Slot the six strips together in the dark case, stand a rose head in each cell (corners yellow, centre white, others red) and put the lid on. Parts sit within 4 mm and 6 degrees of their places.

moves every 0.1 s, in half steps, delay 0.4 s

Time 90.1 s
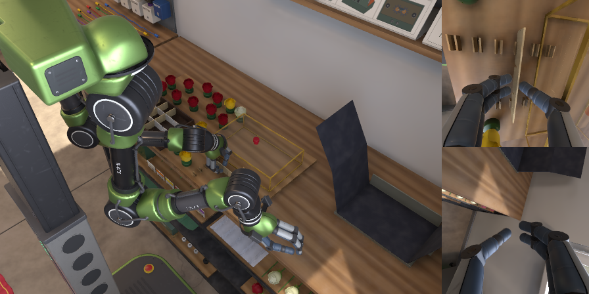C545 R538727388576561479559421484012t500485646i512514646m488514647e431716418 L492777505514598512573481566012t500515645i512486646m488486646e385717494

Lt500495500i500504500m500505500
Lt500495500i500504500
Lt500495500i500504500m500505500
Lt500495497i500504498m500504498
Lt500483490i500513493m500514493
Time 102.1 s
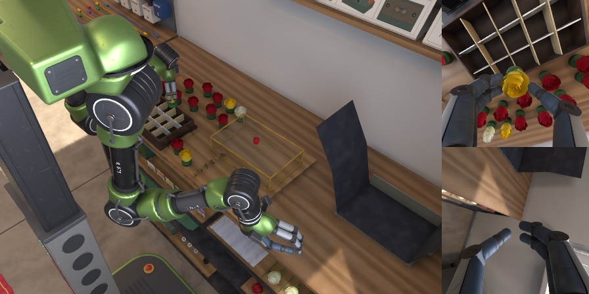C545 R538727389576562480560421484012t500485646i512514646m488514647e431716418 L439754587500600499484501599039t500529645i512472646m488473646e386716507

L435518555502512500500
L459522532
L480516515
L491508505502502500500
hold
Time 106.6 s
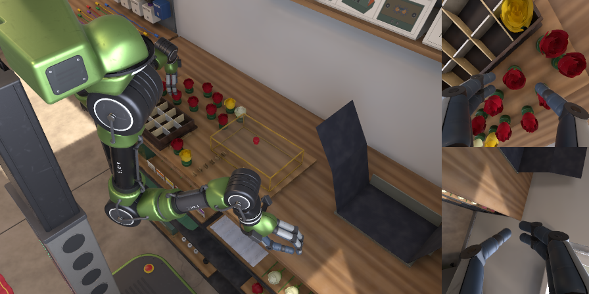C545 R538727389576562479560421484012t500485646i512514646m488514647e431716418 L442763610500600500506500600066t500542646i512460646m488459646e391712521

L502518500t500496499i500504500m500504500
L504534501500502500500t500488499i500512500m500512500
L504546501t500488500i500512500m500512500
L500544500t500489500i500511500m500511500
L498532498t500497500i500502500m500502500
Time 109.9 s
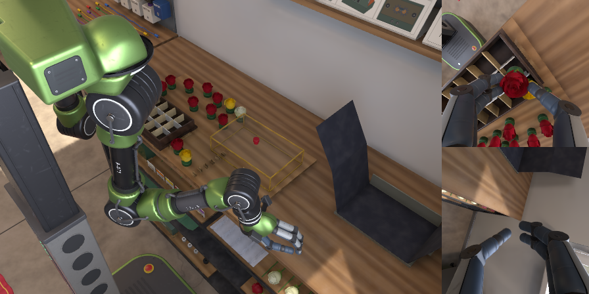C545 R538727389576562479560421484012t500485646i512514646m488514647e431716418 L404757600500600500505500600039t500528645i512471647m488473646e376717502

L501550496
L500552498
L498546498
L498536498
L498522498
L498514498
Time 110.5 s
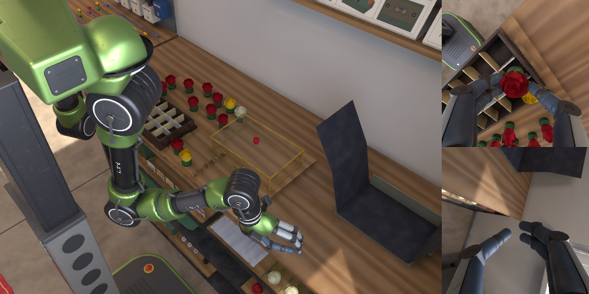C545 R538727389576562479560421484012t500485646i512514646m488514647e431716418 L405762600500600500505500600039t500528645i512471647m488473646e376717501

hold
hold
hold
Lt500497499i500504499m500503499
Lt500499500i500501500m500500501
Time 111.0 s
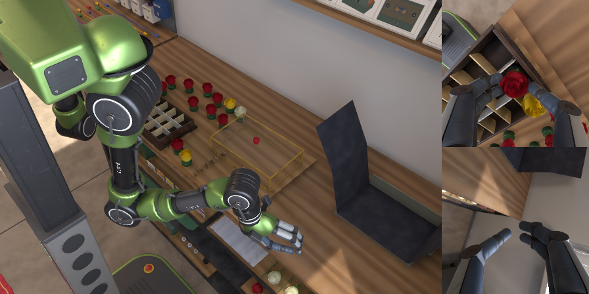C545 R538727389576562479560421484012t500485646i512514646m488514647e431716418 L405769600500600500505500600039t500528645i512471647m488473646e375717501

Lt500501500i500498500m500498500
L498500498t500502500i500497500m500497500
Lt500504500i500496500m500496500
Lt500508500i500492500m500491500
Lt500510500i500491500m500489500
Lt500508501
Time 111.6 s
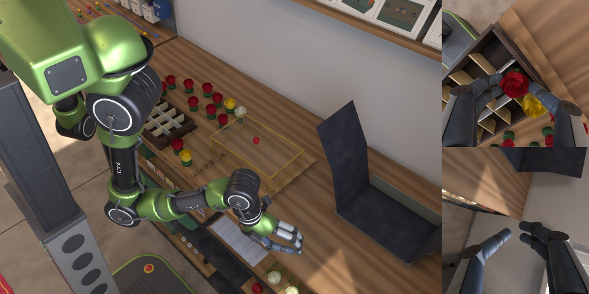C545 R538727389576562479560421484012t500485646i512514646m488514647e431716418 L405769600500600501505499600041t500529645i512470647m488472646e375717501

Lt500505501i500496500
hold
Lt500501500
hold
L498496500
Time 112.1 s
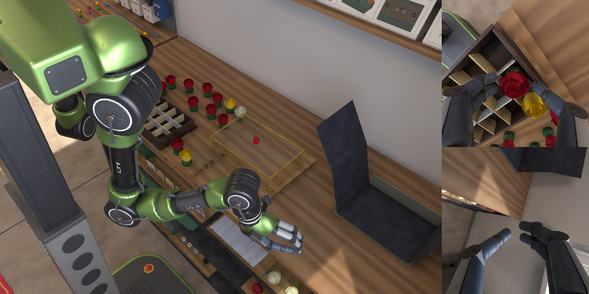C545 R538727389576562479560421484012t500485646i512514646m488514647e431716418 L405770600500600500505500600061t500540645i512461647m488462646e375717500

L498492498
L500478500
L502460502
L512444516500496500500
L527436536500492500500
L547448566500484500500
L567470595500474500500
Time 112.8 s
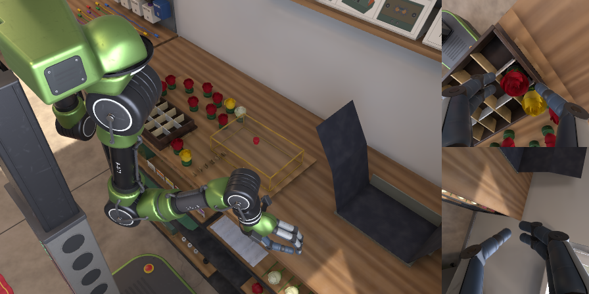C545 R538727389576562479560421484012t500485646i512514646m488514647e431716418 L405768600500600500505500600065t500542646i512460647m488460646e375717501

L577496609500468500500
L577512607500470498500
L562522586500476498500
L544526559
L524522532502492500500
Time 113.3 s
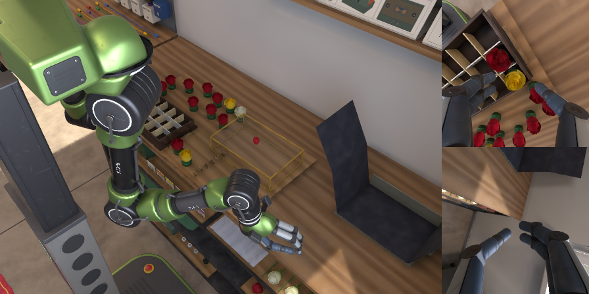C545 R538727388576562480560421484012t500485646i512514646m488514647e431716418 L413758612500600500494500600065t500542646i512460647m488460646e380716512

hold
hold
hold
hold
hold
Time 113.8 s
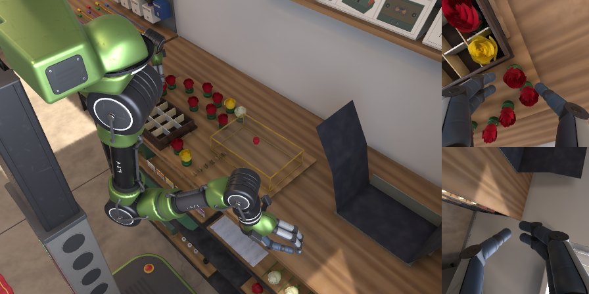C545 R538727389576562479560421484012t500485646i512514646m488514647e431716418 L424763627500600500480500598065t500542646i512460647m488460646e390709531

hold
L502516498t500492500i500508500m500509500
L504534499t500488500i500512500m500512500
L505546497t500488500i500512500m500512500
L502544498t500498500i500502500m500501500
L500532498t500495499i500504499m500504500
L500518498t500491498i500507499m500507499
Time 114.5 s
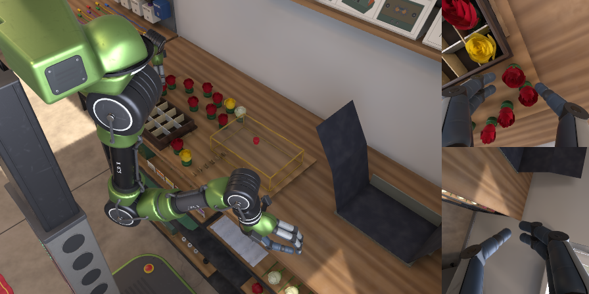C545 R538727389576562479560421484012t500485646i512514646m488514647e431716418 L425764627500600501480499598062t500540646i512461647m488461646e391708531

Lt500490498i500508499m500508499
Li500507499
L498502498t500492498i500507499m500506499
hold
hold
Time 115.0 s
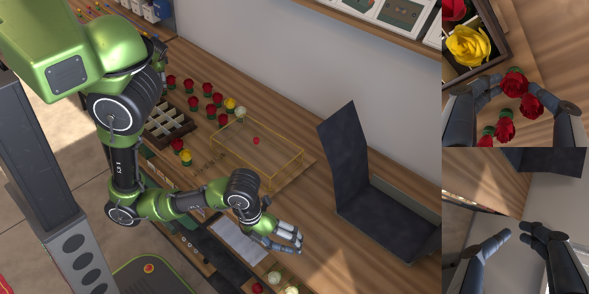C545 R538727389576562479560421484012t500485646i512514646m488514647e431716418 L425772627500600500480500598040t500529645i512471646m488472646e391708532

L498498498
L498484498
L499464496
L500436490500502500500
L497416477500504500500
L498406449500512500500
L498412419500520500500
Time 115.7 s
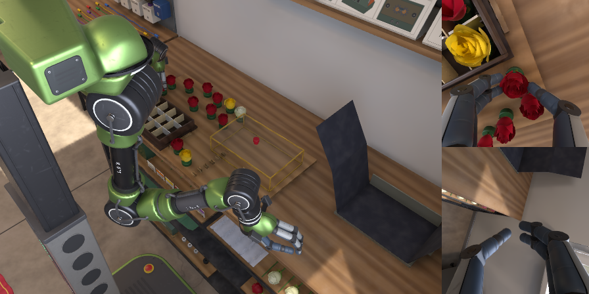C545 R538727389576562479560421484012t500485646i512514646m488514647e431716418 L425772627500600500480500598039t500528645i512472647m488473646e391708532

L496432392498528500500
L495456382498532500500
L496490394498528500500
L497518415498520500500
L498536445498512500500
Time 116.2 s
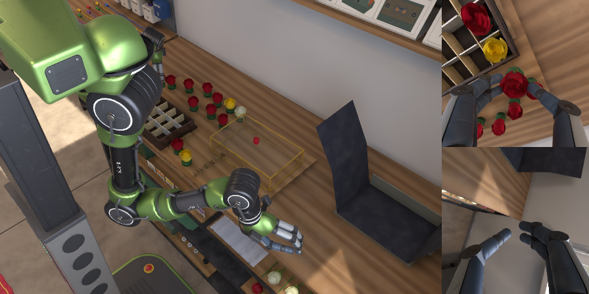C545 R538727389576562479560421484012t500485646i512514646m488514647e431716418 L425756620500600501486499599039t500528645i512472647m488473646e389711526

L498538471
L498528488
hold
hold
hold
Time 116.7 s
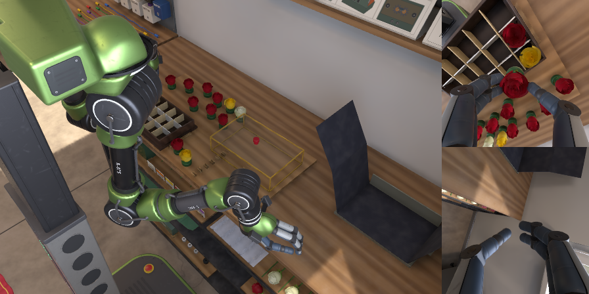C545 R538727388576562479560421484012t500485646i512514646m488514647e431716418 L424754600500600500503500600039t500528645i512472647m488473646e382716509

hold
L498514500
L498532500
L498548500
L498552500
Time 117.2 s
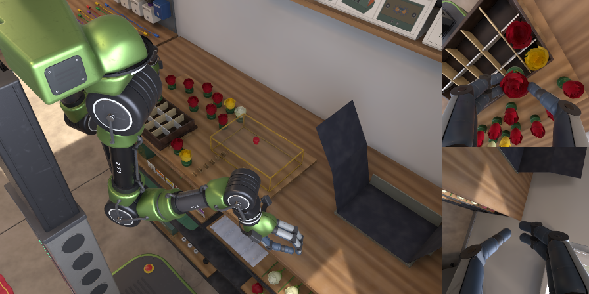C545 R538727389576562479560421484012t500485646i512514646m488514647e431716418 L424757599500600500504500600039t500528645i512472647m488473646e381716508

L498546500
L498536498502500500500
L498524498
hold
L500506498
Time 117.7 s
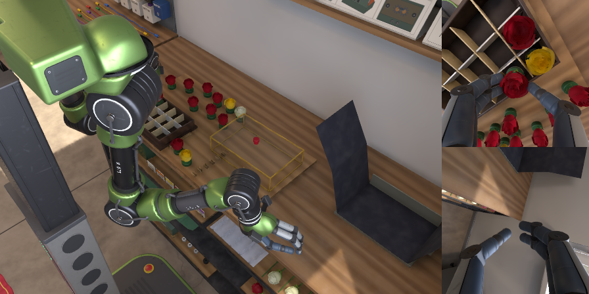C545 R538727389576562479560421484012t500485646i512514646m488514647e431716418 L424765599500600500504500600039t500528645i512472647m488473646e380716507

hold
hold
hold
Lt500496499i500504499m500503499
L498498500t500499500i500501500m500500501
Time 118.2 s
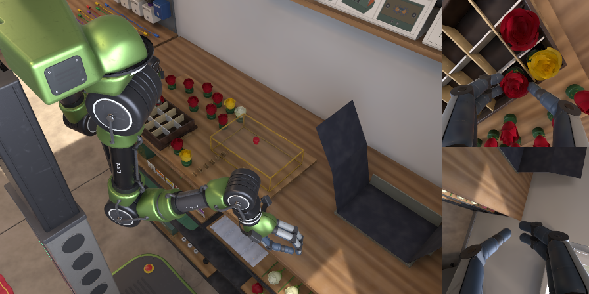C545 R538727389576562479560421484012t500485646i512514646m488514647e431716418 L424769599500600500504500600039t500528645i512472647m488473646e380716507

Lt500501500i500498500m500498500
Lt500503500i500497500m500497500
Lt500504500i500496500m500496500
Lt500508500i500492500m500492500
Lt500510500i500490500m500489500
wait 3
Lt500501501
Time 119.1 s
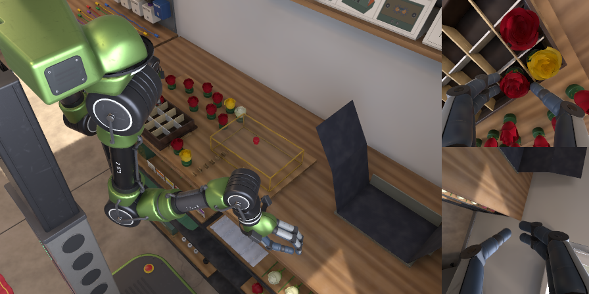C545 R538727389576562479560421484012t500485646i512514646m488514647e431716418 L424769599500600500504500600052t500535645i512465647m488466647e380716507

hold
L498496498t500501500
L498494498
L498482500
L500464502
L502450514
L507442533
L515452565500502500500
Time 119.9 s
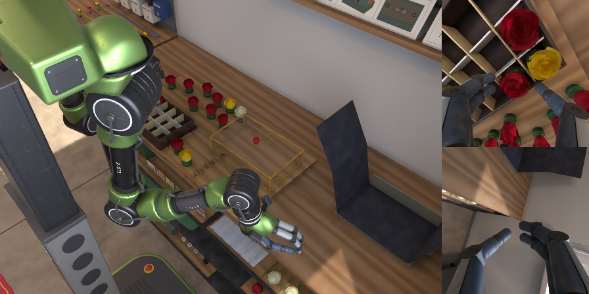C545 R538727389576562479560421484012t500485646i512514646m488514647e431716418 L424769599500600500504500600066t500542645i512459647m488459647e380717507

L522470594
L527492617
L529510630500502500500
L528518625
L526518611
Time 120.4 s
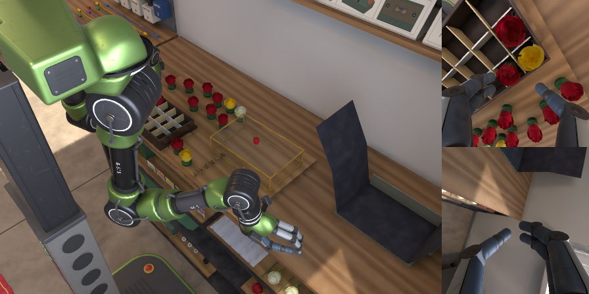C545 R538727388576562480560421484012t500485646i512514646m488514647e431716418 L425760604500600501504499600066t500542645i512459647m488459647e383715512

L519514588502502498500
L515510565
L508506540
hold
hold
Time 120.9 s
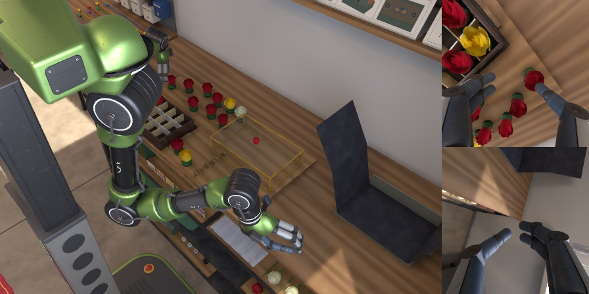C545 R538727389576562480560421484012t500485646i512514646m488514647e431716418 L432762630500600499506501600066t500542645i512459647m488459647e393707534

hold
hold
hold
L502518498t500496500i500504500m500504500
L505534497t500488500i500512500m500512500
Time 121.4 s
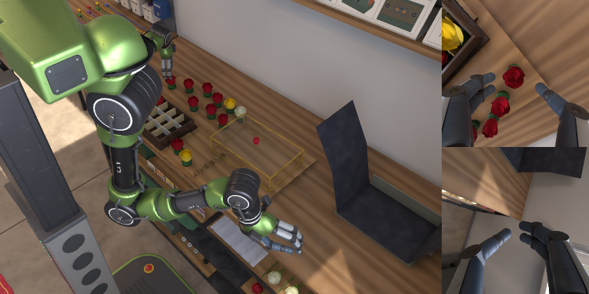C545 R538727389576562479560421484012t500485646i512514646m488514647e431716418 L434763639500600500507500600066t500542645i512459647m488459647e396701543

L505546497t500488500i500512500m500512500
L502544498t500489500i500511500m500511500
L500532498500500500500t500497499i500503499m500503499
Lt500493499i500506499m500505499
L498506498t500492498i500507498m500506498
Lm500506499
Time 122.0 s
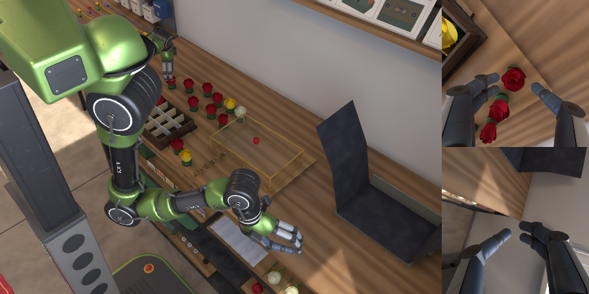C545 R538727389576562479560421484012t500485646i512514646m488514647e431716418 L435768639500600500506500600048t500533645i512468647m488468647e396701543

Lt500492498m500507499
Li500506499m500506499
hold
L499498496
L500484490
L499468480
L498448457
L498438429
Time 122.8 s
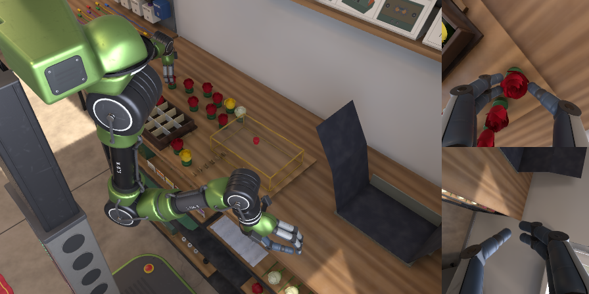C545 R538727389576562479560421484012t500485646i512514646m488514647e431716418 L435772639500600500506500600039t500528645i512472646m488472646e397700544

L499432397
L498434376500498500500
L498436364
L497440360
L498450362498498502500
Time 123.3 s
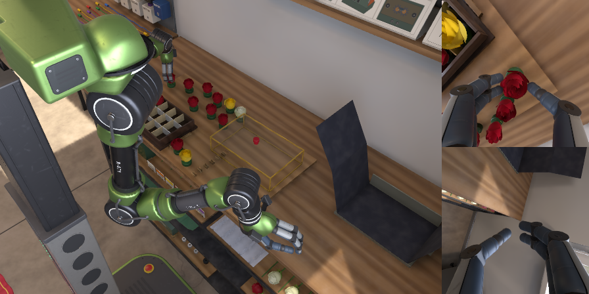C545 R538727389576562479560421484012t500485646i512514646m488514647e431716418 L435765633500600500506500600039t500528645i512472646m488472646e395704537

L497464370
L496492390
L497518415498498500500
L498536445
L499540469
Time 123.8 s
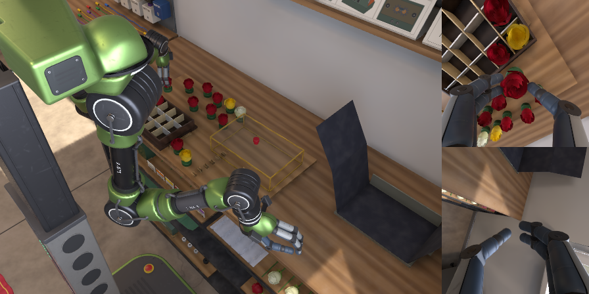C545 R538727389576562479560421484012t500485646i512514646m488514647e431716418 L434752606500600501505499600039t500528645i512472646m488472646e387714516

L500528488
hold
hold
hold
hold
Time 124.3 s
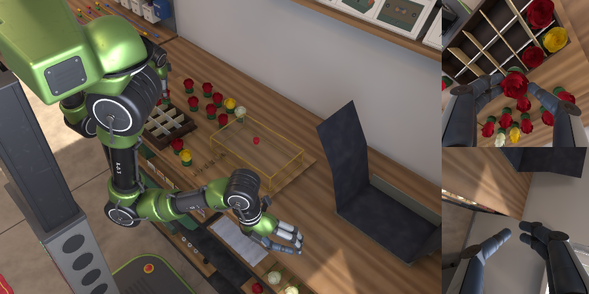C545 R538727388576562479560421484012t500485646i512514646m488514647e431716418 L434755589500600501504499600039t500528645i512472646m488472646e381717505

L496516499
L494534499
L494550499
L496554499
L498548498
L498538498
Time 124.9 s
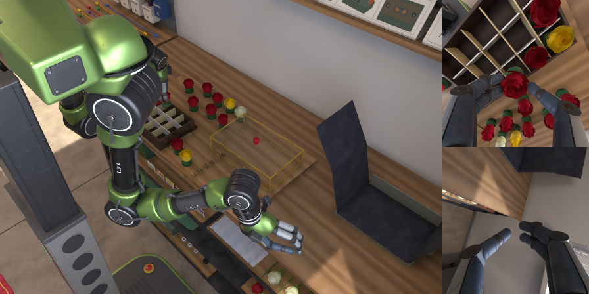C545 R538727389576562480560421484012t500485646i512514646m488514647e431716418 L434757589500600500504500600039t500528645i512472646m488472646e381717504

L498524498
L498512500
L498506500
hold
hold
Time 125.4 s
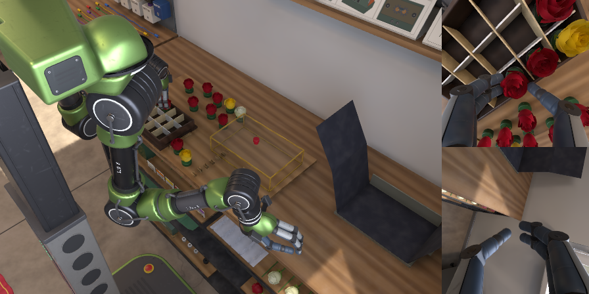C545 R538727389576562479560421484012t500485646i512514646m488514647e431716418 L434768589500600500504500600039t500528645i512472646m488472646e380717503

Lt500495499i500505499m500505499
Lt500498500i500502500m500502500
L498500498t500501500i500499500m500499500
Lt500502500i500498500m500498500
Lt500503500i500497500m500497500
Lt500504500i500496500m500496500
Lt500511500i500489500m500489500
hold
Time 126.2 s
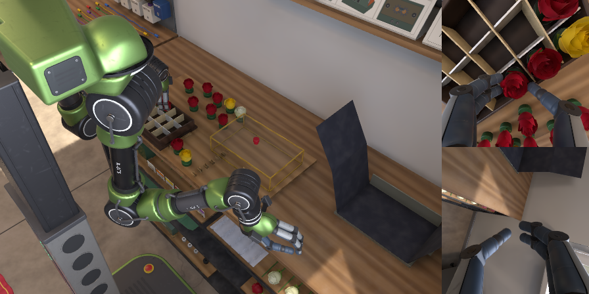C545 R538727389576562479560421484012t500485646i512514646m488514647e431716418 L434769589500600500504500600041t500529645i512471646m488471646e380717503

hold
hold
hold
L498494500
L500488500
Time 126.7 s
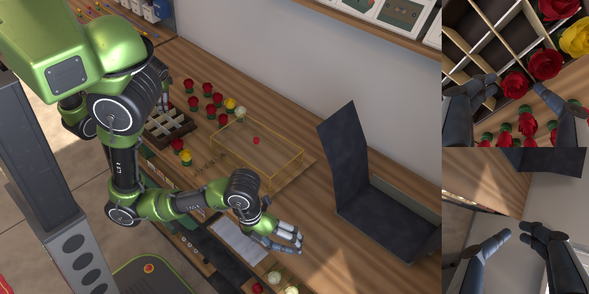C545 R538727389576562479560421484012t500485646i512514646m488514647e431716418 L434770589500600500504500600062t500540645i512461646m488461646e380717503

L506468499
L516452500500502500500
L548444503500504500500
L580448506500506500500
L618466508500508500500
L644486509500512500500
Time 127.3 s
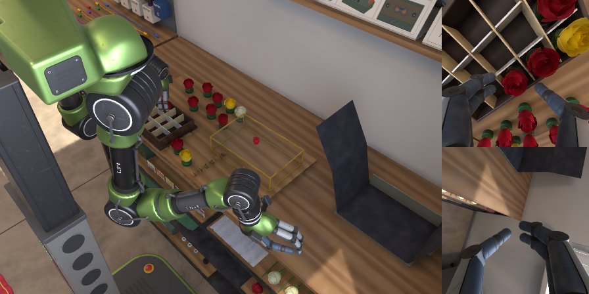C545 R538727389576562479560421484012t500485646i512514646m488514647e431716418 L434767589500600500504500600065t500541645i512459646m488460646e380717503

L662502510500514500500
L666510511500516500500
L666512511500516500500
L663512508500516498500
L650510508500514498500
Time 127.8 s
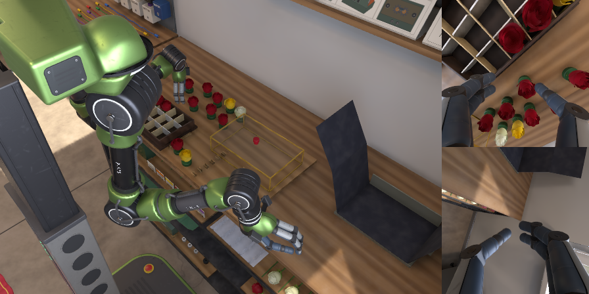C545 R538727389576562479560421484012t500485646i512514646m488514647e431716418 L455759590500600500510500599065t500541645i512459646m488460646e390715511

L632508508500512498500
L602506507500508498500
L570504504
L538502502
hold
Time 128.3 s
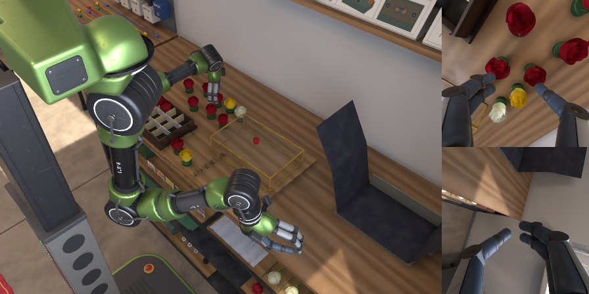C545 R538727389576562480560421484012t500485646i512514646m488514647e431716418 L490762592499600500521500598065t500541645i512459646m488460646e413703524

hold
hold
hold
hold
L498518500t500491500i500509500m500509500
